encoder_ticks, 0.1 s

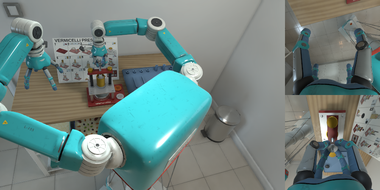R joints 99 41 -82 80 -75 87 -44, 514 -122 279, 0 0 -100, 21 -98 0, 21, tips 0 -17 123, 17 0 124, 0 17 123, -17 0 123. L joints 98 57 -60 93 -72 109 -28, 449 207 409, 0 0 -100, 0 -100 0, 126, tips 0 73 123, 73 0 123, 0 -73 123, -73 0 123. Torso joints 484. Base. Camera -186 401 973, 39 -56 -73, -73 -67 12
3179,2510,1110,2955,1194,3042,1551,21,0,-17,123,17,0,124,0,17,123,-17,0,123,3163,2691,1366,3103,1232,3291,1731,126,0,73,123,73,0,123,0,-73,123,-73,0,123,484,0,0,2048

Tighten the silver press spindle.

3202,2512,1072,2955,1221,3020,1857,6,0,-10,121,7,0,119,0,8,119,-9,0,119,3163,2691,1366,3103,1232,3290,1731,126,0,73,123,73,0,123,0,-73,123,-73,0,123,484,0,0,2048
